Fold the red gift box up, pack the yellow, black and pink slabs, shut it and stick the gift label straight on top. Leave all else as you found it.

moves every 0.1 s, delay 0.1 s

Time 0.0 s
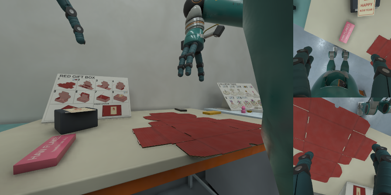C500 R542482335501600500426501433126t500425646i512574647m488574647e608450312 L445464298500600500574500567126t500575645i512426647m488426647e408424237 E457501

hold
R500498500 L500498500
R500492500e499502505 L500492499e498500503
R500485500e498499508 L501484499e498496504
R500479500501500500500e498493507 L501478500501500500500e500489504
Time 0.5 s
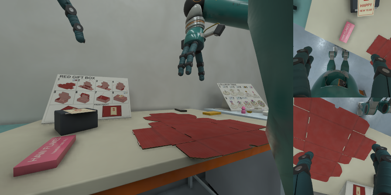C500 R543481334501600500426500433126t500425646i512574647m488574647e608452313 L445463297499600500574500567126t500575645i512426647m488426647e408426237 E457501

R501474499501500500500e497488507 L501474500501500501500e503485503
R500472499e497485505 L501472499e504482502
R500475499e498482503 L501475499e504481500
R500479500500500500500e500481500 L500478499e504481499
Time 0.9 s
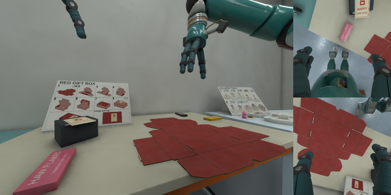C500 R544479333500600501426501433126t500425646i512574647m488574647e607457315 L447461296499600501574500567126t500575645i512426647m488426647e409430237 E457501

R501480500e501481499 L500480500e504482498
R501480499e501481499 L501480500e505482498
R500481499e502480498 L501480500501500501500e505481497
R500481500501500501500e502478497 L500480499e505481496
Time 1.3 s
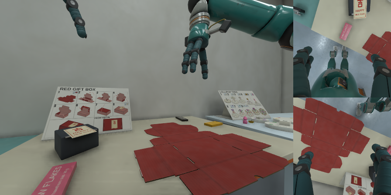C500 R545480332500600501426501433126t500425646i512574647m488574647e608458314 L448462295499600501574500567126t500575645i512426647m488426647e412431235 E457501

R500481500e503476496 L500481499e506481496
R500478500e503473495 L501479500e509479495
R500480500e502472495 L500481501e510480495
R500484500499500499500e503471494 L499485501e510483495
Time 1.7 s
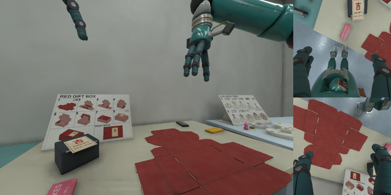C500 R545483331499600502426501433126t500425646i512574647m488574647e610459312 L449464294498600502574500567126t500575645i512426647m488426647e416434232 E457501

R499488501e504468491 L498490501499500499500e511485494
R499495502499500499500e502474493 L497498502e509493497
R499501502499500499500e499489498 L497504503499500499500
hold
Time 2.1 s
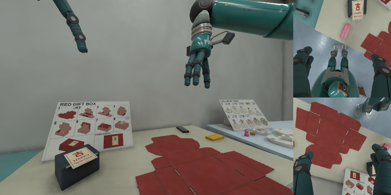C500 R546490331500600500426500433126t500425646i512574647m488574647e611458308 L449472294499600501574501567126t500575645i512426647m488426647e421439230 E457501

L500501501
hold
hold
L500498499500500500500 E505504
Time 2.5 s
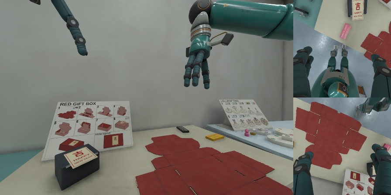C500 R546490331501600500426500433126t500425646i512574647m488574647e611457308 L448473294499600500574500567126t500575645i512426647m488426647e421440230 E457501

E526521
E558546
E591573
E615591
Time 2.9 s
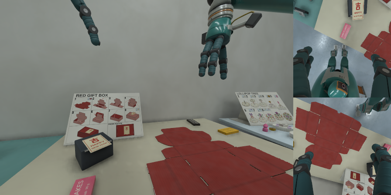C507 R559487323501600500418500443126t500425646i512574647m488574647e621455291 L458470300500600500583500556126t500575645i512426647m488426647e422437240 E465507

E622597
E612589
E584567
hold
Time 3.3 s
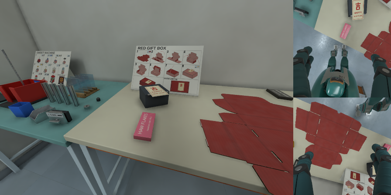C529 R598478284501600500401500489126t500425646i512574647m488574647e637446226 L497461311500600500599500511126t500575645i512426647m488426647e437428275 E493530

hold
hold
hold
L500500500
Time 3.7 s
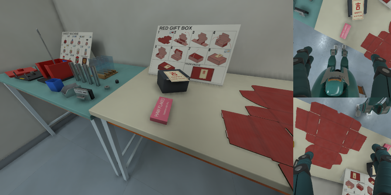C535 R603476272500600499400500501126t500425646i512574647m488574647e636444211 L507459311500600500600500499126t500575645i512426647m488426647e443426283 E500535

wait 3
B500497498
B499493495
B498489491
B497485489
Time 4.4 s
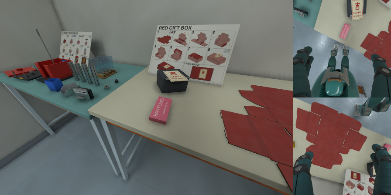C535 R603476272501600499400501501126t500425646i512574647m488574647e636444211 L507459311500600500600500499126t500575645i512426647m488426647e444426283 E500535

B496482486
B496478483
B495475480
B495472479
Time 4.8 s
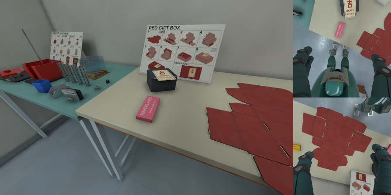C535 R603476272501600500400501501126t500425646i512574647m488574647e636444211 L507459311500600500600500499126t500575645i512426647m488426647e443426283 E500535

B494470477
B494468475
R500500500 B493465473
B493463472
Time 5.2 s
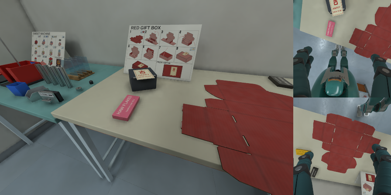C535 R603476272501600500400501501126t500425646i512574647m488574647e636444211 L507459311500600500600500499126t500575645i512426647m488426647e443426283 E500535

B492463471
B492462470
B492461470
B492461470
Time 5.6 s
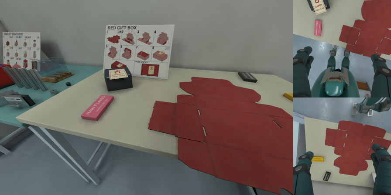C535 R603476273500600500400500501126t500425646i512574647m488574647e636444211 L507459311499600500600501499126t500575645i512426647m488426647e443426283 E500535

L501500500 B492462470
B493463471
B493464472
B493466473
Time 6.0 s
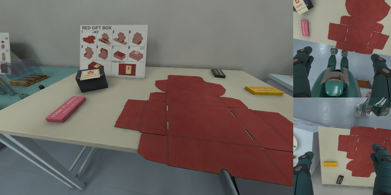C535 R603476273500600500400500501126t500425646i512574647m488574647e636444211 L507459311499600500600501499126t500575645i512426647m488426647e443426283 E500535

B493468475
B494470477
B495472479
B496475481
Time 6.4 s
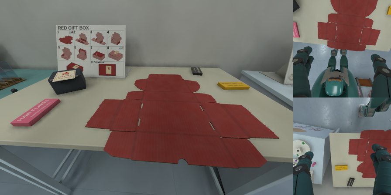C535 R603476272500600500400500501126t500425646i512574647m488574647e636444211 L507459311499600500600501499126t500575645i512426647m488426647e443426283 E500535

B496479483
B496482486
B497486489
B498490492
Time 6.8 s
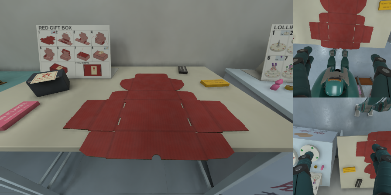C535 R603476273500600500400500501126t500425646i512574647m488574647e636444211 L507459311499600500600501499126t500575645i512426647m488426647e443426283 E500535

B499493495
hold
hold
hold
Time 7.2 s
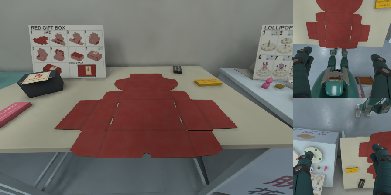C535 R603476273500600500400500501126t500425646i512574647m488574647e636444211 L507459311499600500600501499126t500575645i512426647m488426647e443426283 E500535

hold
hold
hold
hold
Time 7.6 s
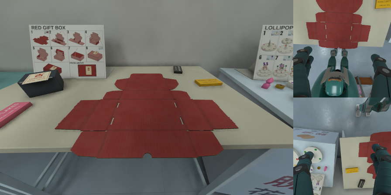C535 R603476272501600500400501501126t500425646i512574647m488574647e636444211 L507459311500600500600500499126t500575645i512426647m488426647e443426283 E500535

hold
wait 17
R500500500500499500500
R500501500500497501500
R500502501500494501500
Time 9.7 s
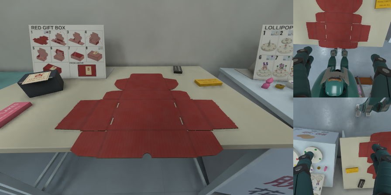C535 R603476272500600500400500500126t500425646i512574647m488574647e636444211 L507459311500600500600500499126t500575645i512426647m488426647e443426283 E500535

R500502501501491501500
R500502502501489501500
R500503502501487502500e503508501
R499504503501484503500
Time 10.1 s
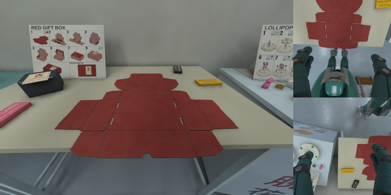C535 R603477273499600500401499488126t500425646i512574647m488574647e636445211 L507459311500600500600500499126t500575645i512426647m488426647e443426283 E500535

R498505504502482503500e503510503
R497506504502480503500e503511504
R496506505503477503500e502511506
R495507506503475503500e502510505
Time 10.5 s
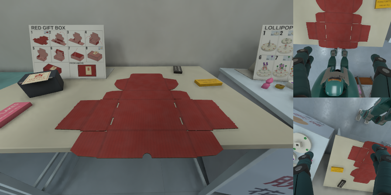C535 R602479275494600502408495462126t500425646i512574647m488574647e637449212 L507459311500600500600500499126t500575645i512426647m488426647e443426282 E500535

R493507507503473503500e502511508
R491506508504471503500e502513510
R489507509505469503500e501511511
R487507510505468503500e501511513
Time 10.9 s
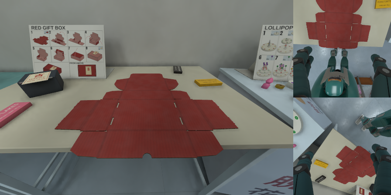C535 R599482278488599503430494429126t500425646i512574647m488574647e638453215 L507459311500600500600500499126t500575645i512426647m488426647e443426282 E500535

R485506511505467503500e500510516
R483505512506465503500e498509517 Le501501501
R482505512506464502500
R480502511507464502500
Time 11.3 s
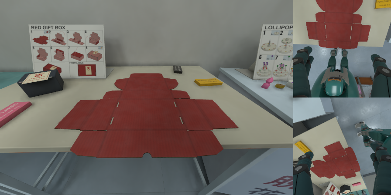C535 R593485282482598503473498404126t500425646i512574647m488574647e638457222 L507459311499600500600501499126t500575645i512426647m488426647e443426283 E500535

R479504510507464501500e495506522
R478503511507463501500e495502520
R477501511507464500500e494498520
R477499509507465500500e493497520
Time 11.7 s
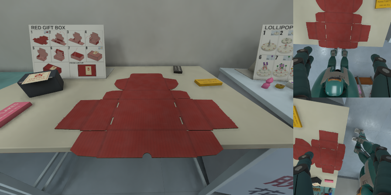C535 R584486287479598502527508404126t500425646i512574647m488574647e636460231 L507459311499600500600501499126t500575645i512426647m488426647e443426283 E500535

R478499508507466500500e493496519
R479499507507467499500e493494517
R480499506506469498500e492494518
R481496506506471498500e492492516
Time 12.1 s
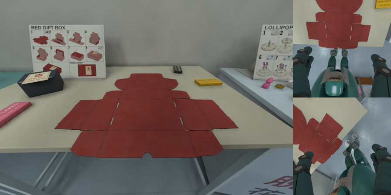C535 R574486291479598500570515431126t500425646i512574647m488574647e633458240 L507459311499600500600501499126t500575645i512426647m488426647e443426283 E500535

R483498505505473498500e492491514
R485497504505475498500e492489512
R487497503504478498500e493492511
R488499502503481498500e494494510
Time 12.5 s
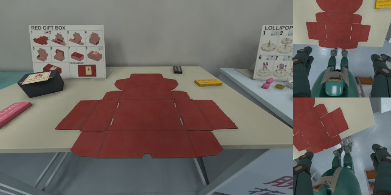C535 R568485293482598500591517462126t500425646i512574647m488574647e629454246 L507459311500600500600500499126t500575645i512426647m488426647e443426283 E500535

R490498502503483498500e494492508
R492498501502486499500e495491505
R494498500502490499500e496494504
R496499500502493499500e498496502
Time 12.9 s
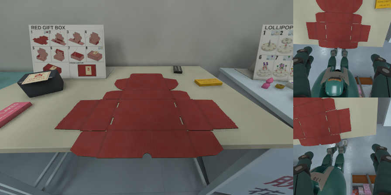C535 R563484294485599500599515492126t500425646i512574647m488574647e627451250 L507459311500600500600500499126t500575645i512426647m488426647e443426283 E500535

hold
R500499501500499500500
R500500500
hold
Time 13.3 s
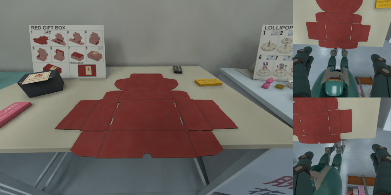C535 R562483294486599500599514498126t500425646i512574647m488574647e626450251 L507459311500600500600500499126t500575645i512426647m488426647e443426283 E500535

hold
R500510503t500504500i500496500m500496500 L486515500500500499500t500496500i500504500m500504500e479498499
R500520507t500512500i500488500m500488500 L472531500500500498500t500488500i500512500m500512500e459506501
R499525508 L464538500t500488500i500512500m500512500
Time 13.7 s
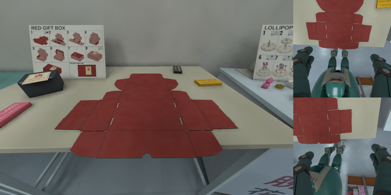C535 R562487295486599500599514498126t500428646i512571647m488571647e626451251 L503463311500600501600500499126t500572646i512429647m488429647e440426283 E500535

R499524508t500510499i500490499m500490499 L465537500499500498500t500490500i500511500m500511500
R500524508t500507499i500489499m500489499 L467537500499500497500t500493500i500511500m500511500
R501524508t500506500i500489500m500489500 L467537499t500494500i500511500m500511500
R500524508t500506500i500488500m500488500 L466536499500500498500t500495500i500511500m500511500
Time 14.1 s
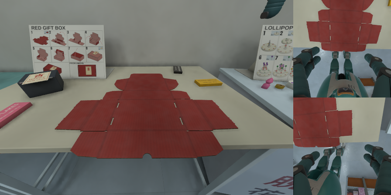C535 R561497298486599500599514498097t500441645i512556646m488556646e626455252 L488479311504600500600496499098t500559646i512444647m488444647e421434284 E500535

R500524508t500506500i500487496m500487496 L467536500500500498500t500494499i500511498m500511498
R500524508t500508500i500488493m500488493 L467537500500500498500t500493500i500511494m500511494
R500524508t500508500i500486486m500486486 L467537499499500498500t500492499i500512488m500512488
R500524508t500509498i500495493m500495493 L467537499500500498500t500491498i500511486m500511486
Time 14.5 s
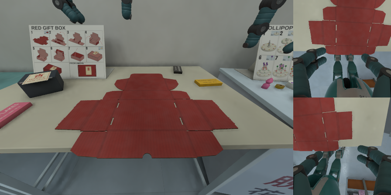C535 R562506301486599500599514498077t500447645i512541643m488541643e626460253 L476493311506600500600494499079t500553646i512457645m488457645e405443281 E500535

R500524508t500509494i500496493m500496493 L466537500500501498500t500491494i500504493m500504493
R500524507t500509491i500498496m500498496 L466537500500501498500t500491492i500503495m500503495
R500524507t500509489i500498496m500498496 L466537500500500498500t500491490
R501524508t500505494 L467537500500500498500t500495494i500501498m500501498
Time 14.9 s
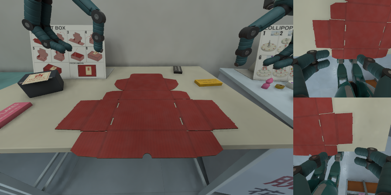C535 R562518305486599500599514498054t500461638i512532632m488532632e625465255 L460511311510600500600490498055t500540639i512468632m488468632e391452274 E500535

R500524508t500503495 L467537500500500497500t500497495
R500525508t500502496 L467537499t500498496
R500523507500500499500t500502500i500498499m500498499 L469534499500500498500t500498499i500501500m500501500
R500514504t500499502i500500499m500500499 L480521500t500497502i500503499m500503499
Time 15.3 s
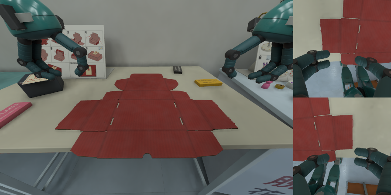C535 R562529308486599500599514498049t500466631i512532631m488532631e624470256 L446527310513599500599487498049t500534631i512468631m488468631e381459266 E500535

Rt500501500i500499500m500499500 Lt500499499i500500499m500500499
Rt500501497i500501500m500501500 L500500500t500500497i500499500m500499500
hold
L503501501t500502501i500495506m500495506
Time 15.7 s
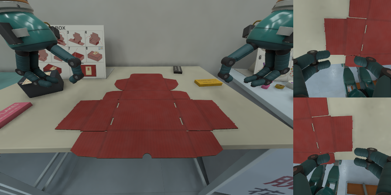C535 R562531309486599500599514498047t500467631i512532630m488532630e623472257 L442531310514599500599486498047t500533630i512469630m488469630e378461263 E500535

L515507504500500502500t500506510i500491515m500491515
R500500501 L530514508500500503500t500518515i500484514m500484514
L538518510500500503500
L538518511500499503500i500490503m500490503
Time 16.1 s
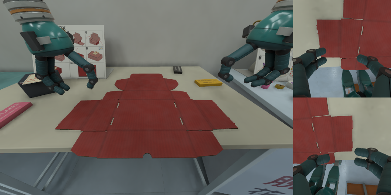C535 R562531309487599500599513498048t500467630i512532630m488532630e623472257 L451535313511599500599489498073t500545642i512455645m488455645e383464269 E500535

L537518510500499504500
L537518510501500504500
L538517510501500504500t500501499
L538518510500499503500t500501500
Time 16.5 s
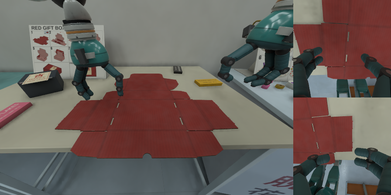C535 R562531309487599500599513498048t500467630i512532630m488532630e623472257 L467543317506600500600494499086t500552645i512448646m488448646e398470280 E500535

L538518510500499503500e541509518
L535518509501500503500
L528517508501500502500
L518518505501500502500
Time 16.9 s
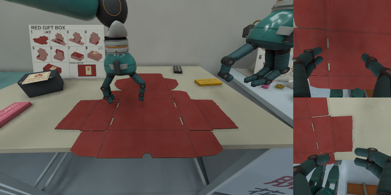C535 R562531309487599500599513498048t500467630i512532630m488532630e623472257 L482550321501600500600499500088t500553645i512448646m488448646e416474288 E500535

L509518502
L503516500
L499510500
L499504502
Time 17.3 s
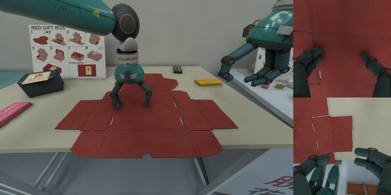C535 R562530309487599500599513498048t500467630i512532630m488532630e623472257 L486557322499600500600501500088t500553645i512448646m488448646e423479289 E500535

R500501500 L499504510
L498504518
L498504515m500501501
L498503507i500501501
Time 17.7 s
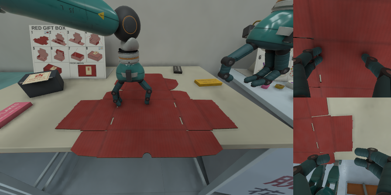C535 R562531309486599500599514498048t500467630i512532630m488532630e623472257 L486557326499600500600501500089t500553645i512447646m488447646e425479289 E500535

L499496502
L498488502
L494480504
L488477507
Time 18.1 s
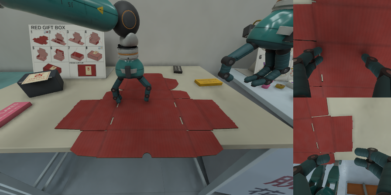C535 R562531309486599500599514498048t500467630i512532630m488532630e623472257 L485554327499600500600501500088t500553645i512448647m488448647e425478289 E500535

L483477511
L482479512
L488487508
hold
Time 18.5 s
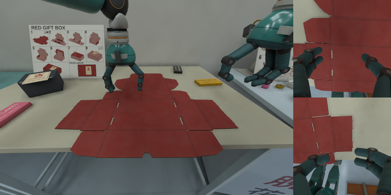C535 R562530309486599500599514498048t500467630i512532630m488532630e623472257 L479545331500600500600500500087t500553645i512448647m488448647e420472289 E500535

hold
hold
R490513516 L487507505500500497500t500492500i500508500m500507500
R480526531 L474513511500500495500t500489495i500511495m500511495
R474532538500499500500 L466517513500500494500t500490494i500511493m500511493
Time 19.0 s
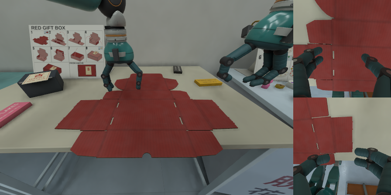C535 R560532312486599500599514498048t500467630i512532630m488532630e621474259 L476545333501600500600499499084t500551645i512450647m488450647e417472288 E500535

R475530539 L467515513500500494500t500493494i500513485m500513486
R476530537 L468516512500500494500t500494492i500505493m500505493
R477530536 L471516511500500495500i500504493m500504493
R479530534 L478516509500500496500i500502496m500502495
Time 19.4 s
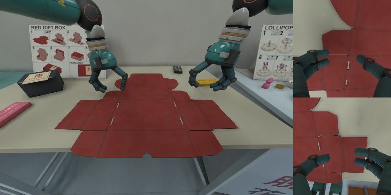C535 R550546327486599499599514499048t500467630i512532630m488532630e607483272 L462552338510600500600490499056t500539638i512466635m488466635e408477284 E500535

R481530529 L487516506t500499498
R488526518 L495516502t500499498m500501498
R495521507 L500513500t500497496
R499512501501499500500 L501508499t500498500i500501499m500501499
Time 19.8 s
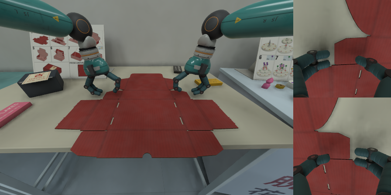C535 R542558339486599499599514499048t500467630i512532630m488532630e593489279 L456558341514599499599486499051t500536633i512468631m488468631e406481283 E500535

R499505500 L501503500t500497502i500503499m500503499
R496501500 L504501500t500499499i500499500m500499500
R492501500 L509501500i500499500m500499500
R490500500i500500501m500500501 L511500500m500499501
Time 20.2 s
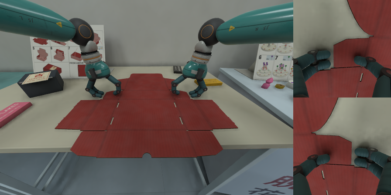C535 R541561339486599500599514500048t500467630i512532630m488532630e591491279 L457561341513599500599487499046t500533632i512470630m488469630e407482283 E500535

R490500500 L510500500i500499501
R492501500 L507501500500500499500
Ri500497500m500497500 L506501500
R495502499500500501500 Li500503500
